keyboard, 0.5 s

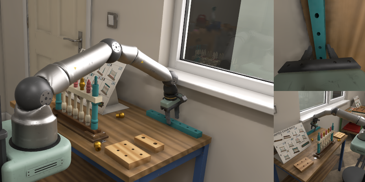R 223 621 1513, 18 97 16, -72 24 -66, 51. Base. Camera 657, 2 31 95, 100 -7 0

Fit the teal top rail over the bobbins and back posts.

> a1 f11
